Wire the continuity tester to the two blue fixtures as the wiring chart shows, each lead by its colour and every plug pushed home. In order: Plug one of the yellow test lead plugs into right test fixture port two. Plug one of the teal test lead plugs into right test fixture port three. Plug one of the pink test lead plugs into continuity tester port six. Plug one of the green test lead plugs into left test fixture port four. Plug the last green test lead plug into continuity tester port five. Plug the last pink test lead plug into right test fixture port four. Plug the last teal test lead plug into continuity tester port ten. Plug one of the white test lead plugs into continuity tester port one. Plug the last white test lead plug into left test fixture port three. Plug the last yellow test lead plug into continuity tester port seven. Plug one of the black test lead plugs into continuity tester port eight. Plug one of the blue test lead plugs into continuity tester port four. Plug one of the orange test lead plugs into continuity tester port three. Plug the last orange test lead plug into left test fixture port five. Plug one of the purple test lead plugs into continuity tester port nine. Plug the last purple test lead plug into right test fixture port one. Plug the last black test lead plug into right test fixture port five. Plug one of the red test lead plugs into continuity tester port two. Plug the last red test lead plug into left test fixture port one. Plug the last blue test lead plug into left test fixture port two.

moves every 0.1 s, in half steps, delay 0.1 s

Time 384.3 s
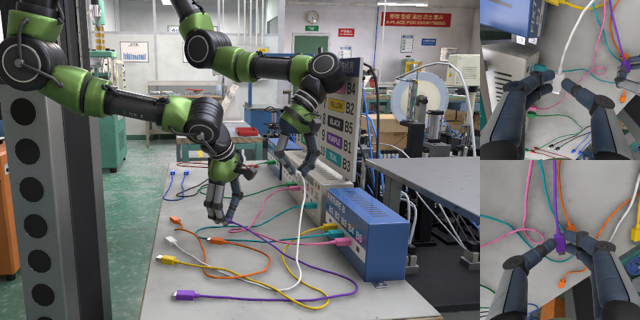C512 R492582471500600499441499420010t500486644i512513646m488514646e401498452 L534557486499600499405499469010t500511644i512484647m488482645e479487537

R467554541
R474538520
R483520508
hold
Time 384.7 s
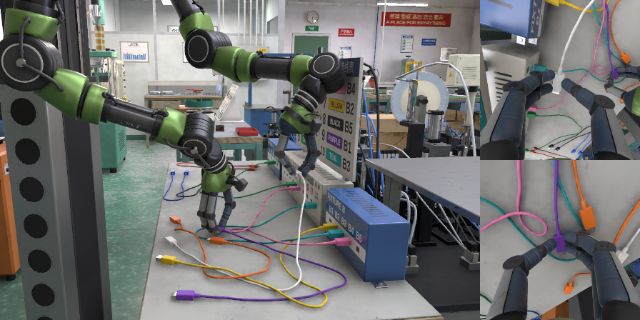C512 R488591478500600500440500420010t500486644i512513646m488514646e401497448 L534557486499600499405499469010t500511644i512484647m488482645e479487537

hold
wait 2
Rt500513494i500488495m500487495
Rt500499500i500499500m500499500
Rt500499500i500501500m500501500
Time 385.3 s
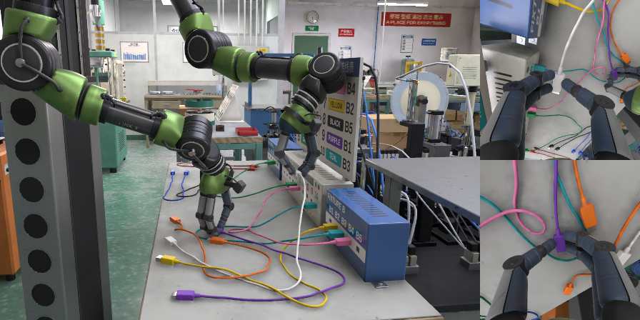C512 R487591478500600500440500420011t500486644i512514646m488514647e401497448 L534557486499600499405499469010t500511644i512484647m488482645e479487537

R498498500t500498500i500503500m500503500
R498492500t500498500i500504500m500504500
R498486502t500495500i500507500m500506500
R498474502t500494501
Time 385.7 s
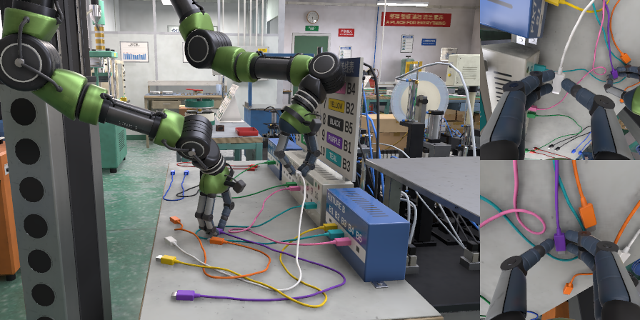C512 R487591478500600500440500420018t500482644i512517647m488518647e401497448 L534557486499600499405499469010t500511644i512484647m488482645e479487537

R498466502t500496501i500504500
R498458500
R498452500
R499448492
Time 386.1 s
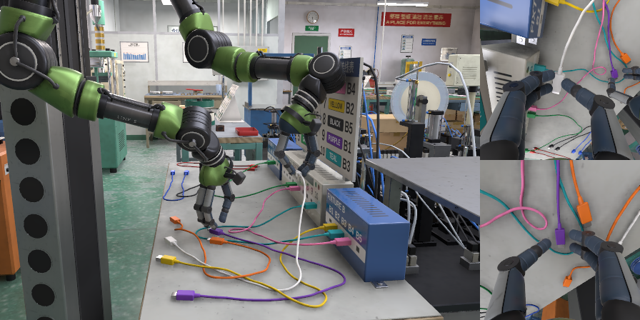C512 R487585479500600500440500420027t500478645i512522647m488522647e399497448 L534557486499600499405499469010t500511644i512484647m488482645e479487537

R501450480500498500500
R506462453
R510480428498500500500
R510506428
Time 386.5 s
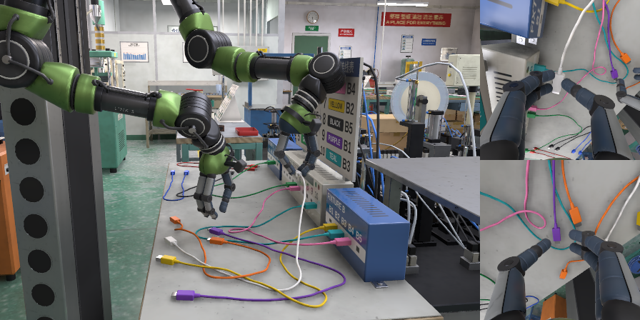C512 R488578474500600500441500419027t500477645i512522647m488522647e396496449 L534557486499600499405499469010t500511644i512484647m488482645e479487537

R508524442500500500500
R503524465500498500500
hold
hold
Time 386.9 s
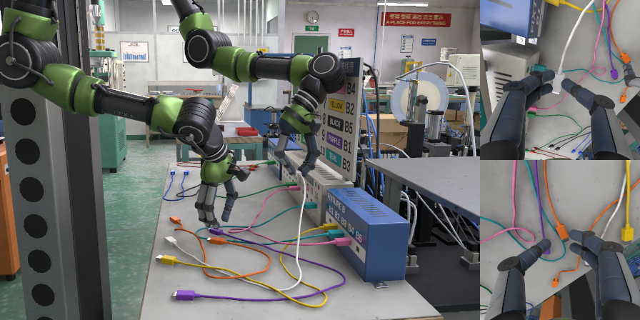C512 R489581465500600500441500419027t500477645i512522647m488522647e397497454 L534557486499600499405499469010t500511644i512484647m488482645e479487537

R498502498
hold
hold
R496506503
R494514503
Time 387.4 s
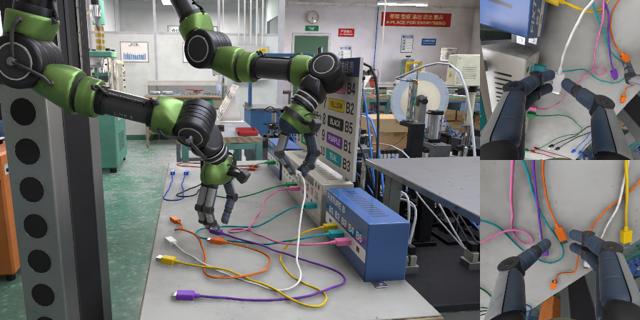C512 R489582464500600500441500419027t500477645i512522647m488522647e398497454 L534557486499600499405499469010t500511644i512484647m488482645e479487537

R492532503
R494546501
R496546501
R498536500
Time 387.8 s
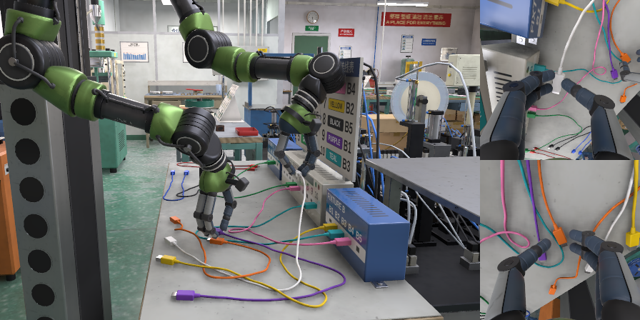C512 R488587465500600500441500419027t500477645i512522647m488522647e398497454 L534557486499600499405499469010t500511644i512484647m488482645e479487537

hold
R498510502
hold
hold
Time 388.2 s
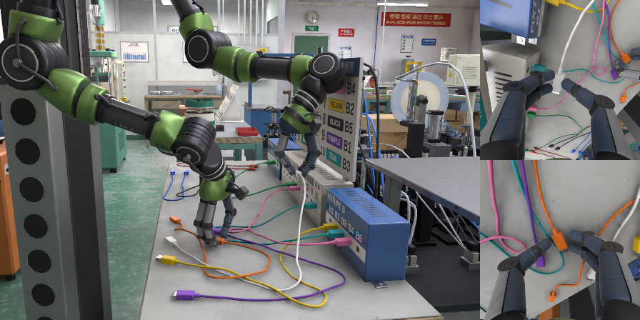C512 R489591465500600500441500419027t500477645i512522647m488522647e400497454 L534557486499600499405499469010t500511644i512484647m488482645e479487537

hold
Rt500504500i500496500m500495500
Rt500505500i500495500m500494500
Rt500505500i500495500m500494500
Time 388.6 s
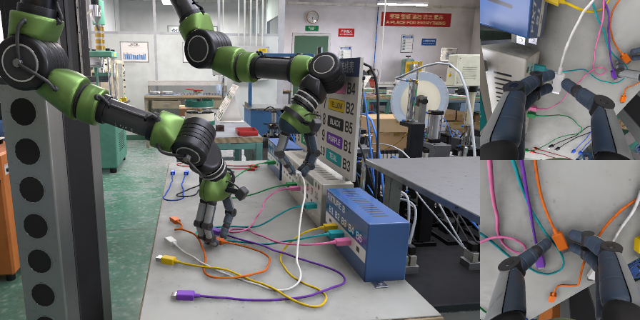C512 R489591465500600500441500419024t500479645i512520647m488520647e400497454 L534557486499600499405499469010t500511644i512484647m488482645e479487537

Rt500505500i500495500m500494500
Rt500505500i500495500m500499500
Rt500499500i500495500
Ri500495500m500500499
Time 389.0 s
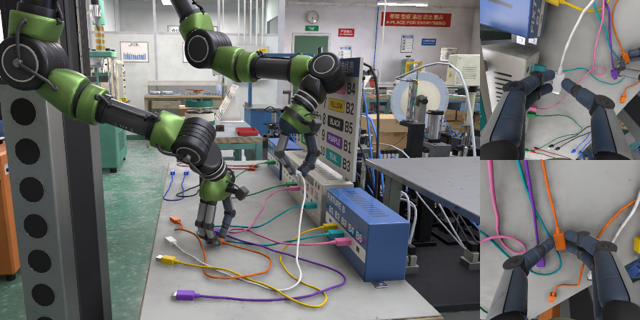C512 R489591465500600500441500419015t500484646i512515647m488517647e400497454 L534557486499600499405499469010t500511644i512484647m488482645e479487537

Rt500504499i500498499m500495499
Rt500508498i500496498m500493498
Rt500509497m500493498
R498498500
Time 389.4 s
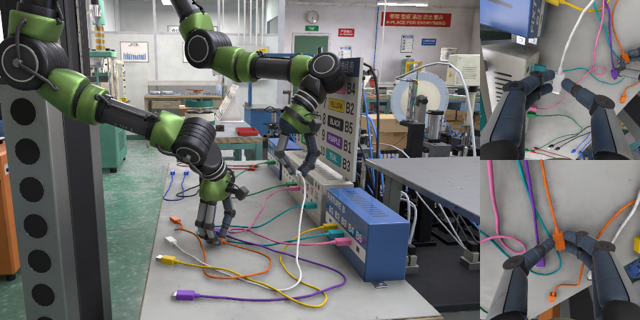C512 R489591465500600500441500419013t500484646i512513647m488515647e400497454 L534557486499600499405499469010t500511644i512484647m488482645e479487537

R498492500
R498484500
R498476498
R497472496
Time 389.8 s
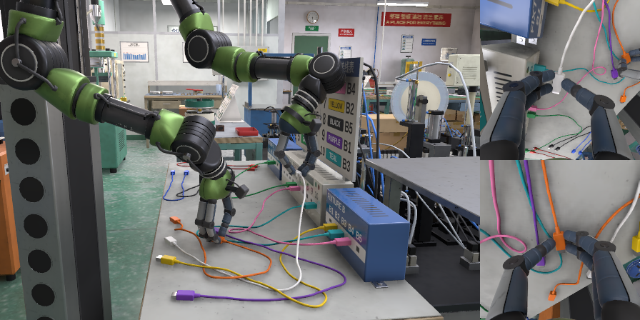C512 R489589464500600500441500419013t500485645i512514647m488515647e399497454 L534557486499600499405499469010t500511644i512484647m488482645e479487537

R495474491
R494480483
R493490477
R491502475
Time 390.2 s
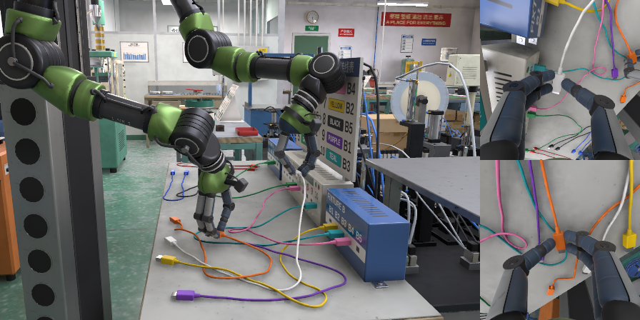C512 R488586463500600500441500419013t500485645i512514647m488515647e398497455 L534557486499600499405499469010t500511644i512484647m488482645e479487537

R491514481
R492522487
R495526493
R498522498
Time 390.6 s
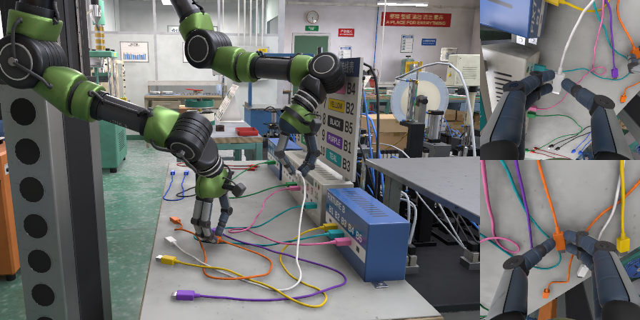C512 R487588460500600500441500419013t500485645i512514647m488515647e398497457 L534557486499600499405499469010t500511644i512484647m488482645e479487537

R498516500
hold
hold
hold
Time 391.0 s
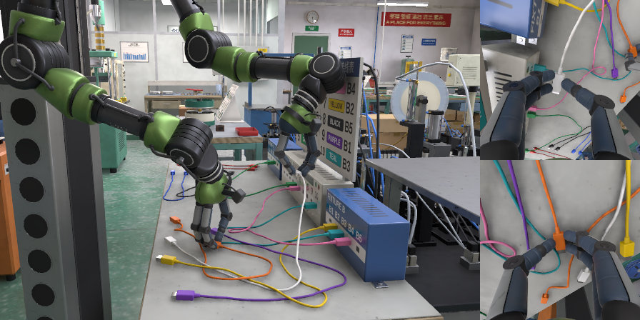C512 R487591459500600500441500419013t500485645i512514647m488515647e399497457 L534557486499600499405499469010t500511644i512484647m488482645e479487537

hold
R500500500t500505498i500497498m500495498
R500502500t500500499i500501499m500499499
Rt500494500i500506500m500505500
Rt500493501i500508501m500506500
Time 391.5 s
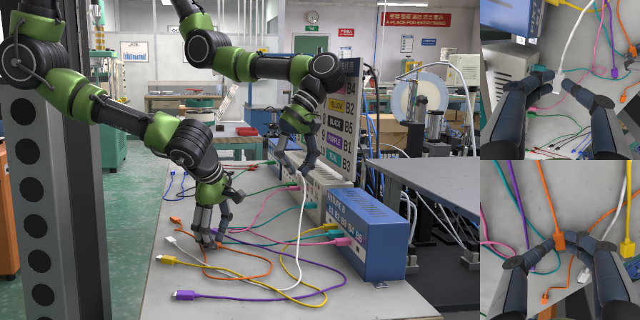C512 R487591459500600500441500419015t500484645i512515646m488516647e400497456 L534557486499600499405499469010t500511644i512484647m488482645e479487537

Rt500493501m500507500
R500500502i500504500m500504500
R500502502t500496500m500501500
R502504500t500497500
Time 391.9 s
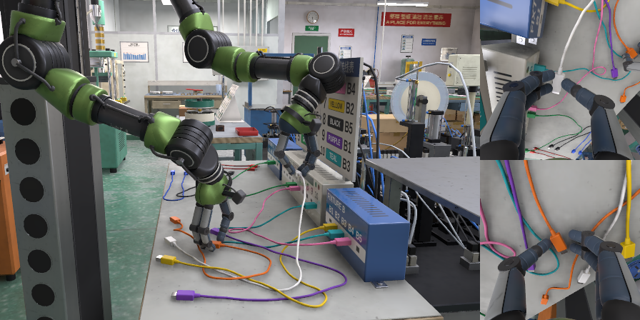C512 R487591459500600500441500419027t500478645i512522647m488522647e400497457 L534557486499600499405499469010t500511644i512484647m488482645e479487537

R500504500t500497500
R500504500t500497501
hold
hold
hold
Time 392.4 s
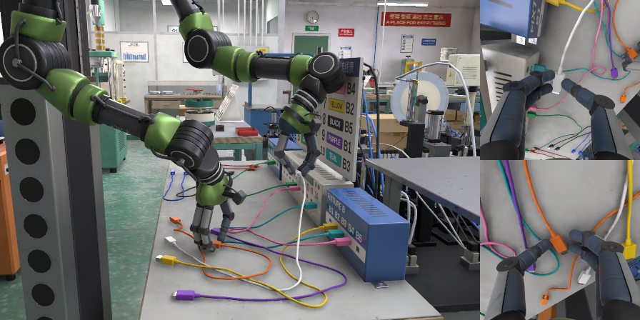C512 R487591459500600500441500419028t500477645i512522646m488522647e400497456 L534557486499600499405499469010t500511644i512484647m488482645e479487537

hold
hold
R501502504498494502500t500503501i500495500m500495500
R501500508498488502500
R501500506498488502500t500504501i500495500m500495500
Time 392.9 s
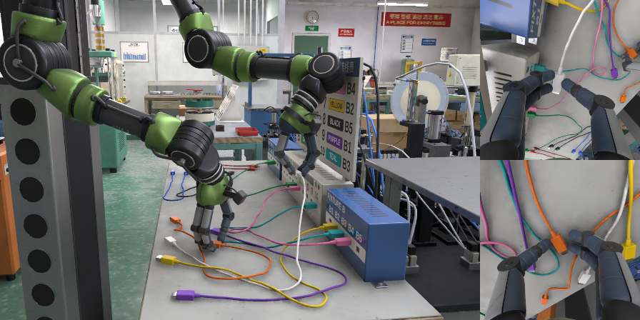C512 R488591459500600500443500418024t500479645i512520647m488520647e400497456 L534557486499600499405499469010t500511644i512484647m488482645e479487537

R499502504t500505500i500495500m500495500
Rt500505500i500495500m500495500
Rt500503500i500495500m500494500
Rt500499500i500495500m500500499
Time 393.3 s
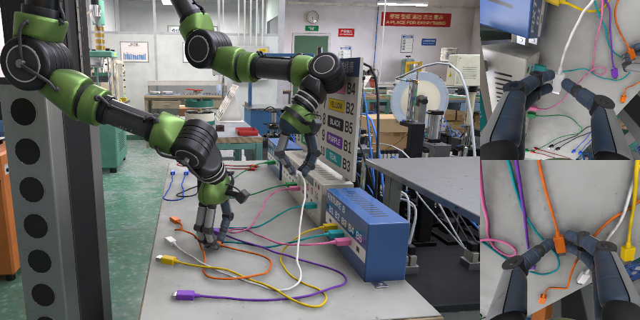C512 R488591460499600500446500416015t500483646i512514647m488515647e402498456 L535557486499600499405499469010t500511644i512484647m488482645e479487537

Rt500502500i500499500m500498499
Rt500513495i500491496m500489496
Rt500524489i500483492m500481492
Rt500530483i500477489m500475489
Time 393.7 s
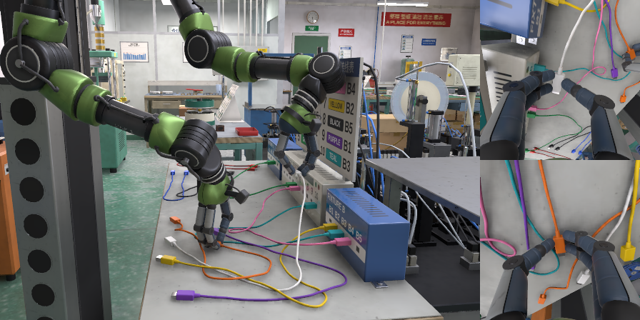C512 R488591460499600500446499416012t500484645i512512646m488514647e402498456 L534557486499600499405499469010t500511644i512484647m488482645e479487537

Ri500478489
Rm500476489
Rt500522489i500482492m500481491
R498494502t500520491i500484493m500483493
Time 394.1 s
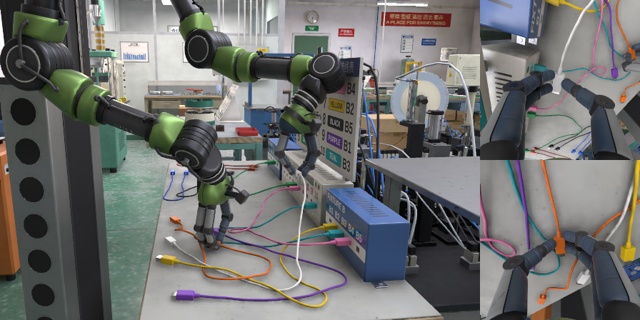C512 R488591460499600500446499416010t500486644i512512646m488514647e402498456 L534557486499600499405499469010t500511644i512484647m488482645e479487537

R498484500
R495464495
R494442485500498498500
R494416473
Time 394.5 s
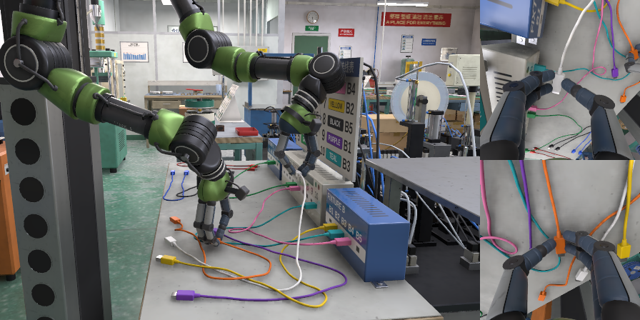C512 R488588459499600500446499416010t500486644i512513646m488514647e401497456 L534557486499600499405499469010t500511644i512484647m488482645e479487537

R497398460
R501384451t500521490i500483492m500481492
R504380443t500524488i500481491m500479491
R509380434t500526486i500478490m500477489
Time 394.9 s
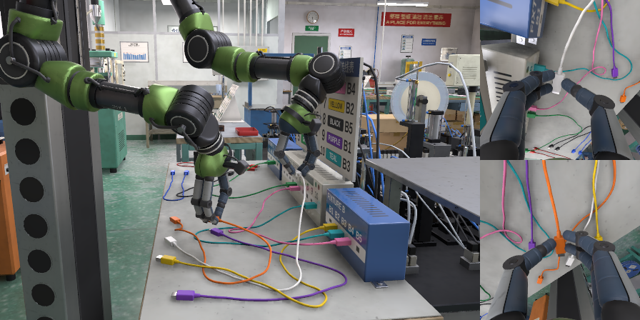C512 R487572453500600500447500415010t500486644i512513646m488514647e397496460 L534557486499600499405499469010t500511644i512484647m488482645e479487537

R512384428t500528485i500477489m500476489
R515392415
R515404405498502502500t500527485m500476488
R513420391498510502500
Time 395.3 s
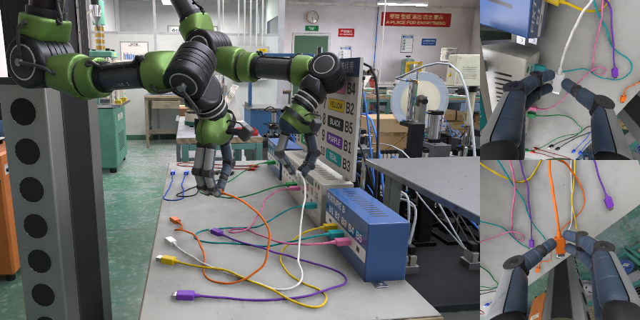C512 R490554441500600500447500415010t500486644i512513646m488514647e401497463 L534557486499600499405499469010t500511644i512484647m488482645e479487537

R512434381498518502500
R513452371500528502500
R512468367500540502500
R502488368498558502500
